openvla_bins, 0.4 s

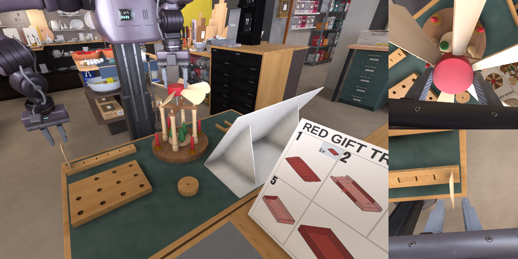R -468 36 644, -7 78 62, -84 29 -46, 26. L -69 -170 705, 3 86 50, 99 3 -10, 63. Base. Camera 483, -3 -86 -50

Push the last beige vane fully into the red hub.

129 159 145 128 128 128 61 128 128 128 128 128 128 123 128 128 128
